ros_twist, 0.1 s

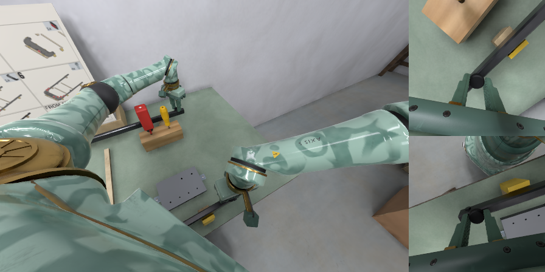R 305 40 93, 0 1 -100, -79 62 1, 26. L 559 474 93, 0 0 -100, 2 100 0, 26. Base. Head 32 50. Camera 147 41 550, 54 34 -77, 53 -85 0

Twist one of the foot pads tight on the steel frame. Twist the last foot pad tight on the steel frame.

right_twist: {linear: {x: -0.006, y: 0.003, z: 0.005}, angular: {x: -0.01, y: 0.00, z: -0.35}}
right_gripper: {position: 0.000}
left_twist: {linear: {x: -0.003, y: 0.000, z: 0.002}, angular: {x: 0.01, y: 0.01, z: -0.34}}
left_gripper: {position: 0.000}
cmd_vel: {linear: {x: 0.000, y: 0.000}, angular: {z: 0.00}}
head: {pan: 0.00, tilt: 0.00}
